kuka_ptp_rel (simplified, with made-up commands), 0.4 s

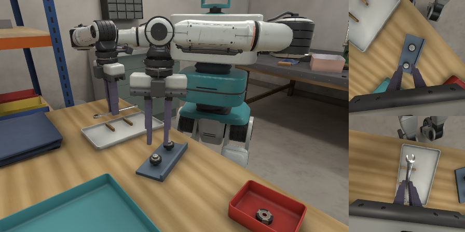R joints 86 65 -77 124 -86 99 -93, 369 -269 868, 0 0 -100, 48 88 0, 12. L joints 97 3 -90 72 -89 90 -90, 513 -34 881, 10 -1 -99, -37 93 -4, 31. Torso joints 263. Base. Camera 964 186 1175, -85 -33 -42, -36 93 0

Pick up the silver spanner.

R: PTP_REL {A1 -0.09, A2 0.01, A3 0.03, A4 0.03, A5 -0.06, A6 -0.02, A7 0.01}
R: GRIP(0.0)
L: PTP_REL {A1 1.83, A2 4.96, A3 -1.19, A4 18.54, A5 -8.01, A6 -2.99, A7 58.82}
L: GRIP(63.1)
